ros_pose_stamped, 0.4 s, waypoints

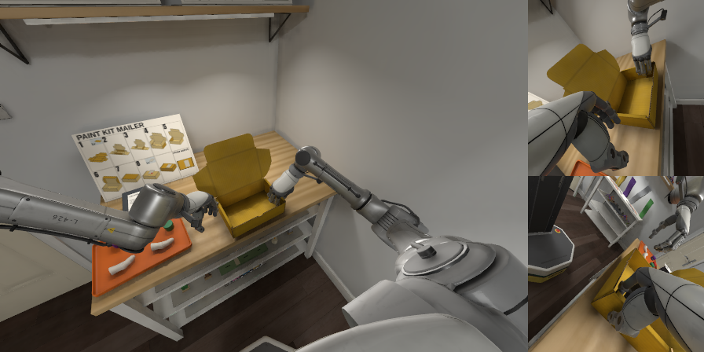R 570 -321 837, 21 2 -98, -17 98 -2, 3, tips 17 42 132, 25 62 134, 6 61 135, -11 60 132. L 532 -25 931, -1 0 -100, -73 68 1, 49, tips 13 -18 134, 25 -83 136, 6 -83 135, -11 -84 131. Base. Camera 129 -37 1458, 66 -32 -68, -43 -90 0
right_pose: {position: {x: 0.5698, y: -0.3209, z: 0.8371}, orientation: {x: -0.088, y: 0.990, z: 0.001, w: 0.107}}
right_gripper: {position: 0.0034}
right_thumb: {thumb_x: 0.0173, thumb_y: 0.0418, thumb_z: 0.1321}
right_index: {index_x: 0.0254, index_y: 0.0618, index_z: 0.1338}
right_middle: {middle_x: 0.0057, middle_y: 0.0609, middle_z: 0.1346}
right_ring: {ring_x: -0.0109, ring_y: 0.0602, ring_z: 0.1318}
left_pose: {position: {x: 0.5322, y: -0.0254, z: 0.9314}, orientation: {x: 0.400, y: -0.916, z: -0.002, w: 0.007}}
left_gripper: {position: 0.0493}
left_thumb: {thumb_x: 0.0132, thumb_y: -0.0179, thumb_z: 0.1337}
left_index: {index_x: 0.0245, index_y: -0.0834, index_z: 0.1355}
left_middle: {middle_x: 0.0063, middle_y: -0.0834, middle_z: 0.1351}
left_ring: {ring_x: -0.0110, ring_y: -0.0839, ring_z: 0.1311}
base: {forward: 0.0000, left: 0.0000, turn_left: 0.000}

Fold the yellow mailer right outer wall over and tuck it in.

right_pose: {position: {x: 0.5875, y: -0.3354, z: 0.8318}, orientation: {x: -0.087, y: 0.991, z: -0.002, w: 0.106}}
right_gripper: {position: 0.0000}
right_thumb: {thumb_x: 0.0163, thumb_y: 0.0699, thumb_z: 0.1182}
right_index: {index_x: 0.0223, index_y: 0.0452, index_z: 0.1262}
right_middle: {middle_x: 0.0057, middle_y: 0.0501, middle_z: 0.1301}
right_ring: {ring_x: -0.0108, ring_y: 0.0573, ring_z: 0.1309}
left_pose: {position: {x: 0.5796, y: 0.0840, z: 0.9132}, orientation: {x: 0.616, y: -0.787, z: -0.003, w: 0.005}}
left_gripper: {position: 0.0498}
left_thumb: {thumb_x: 0.0132, thumb_y: -0.0169, thumb_z: 0.1339}
left_index: {index_x: 0.0245, index_y: -0.0832, index_z: 0.1355}
left_middle: {middle_x: 0.0063, middle_y: -0.0833, middle_z: 0.1352}
left_ring: {ring_x: -0.0110, ring_y: -0.0838, ring_z: 0.1311}
base: {forward: -0.0001, left: 0.0001, turn_left: 0.000}
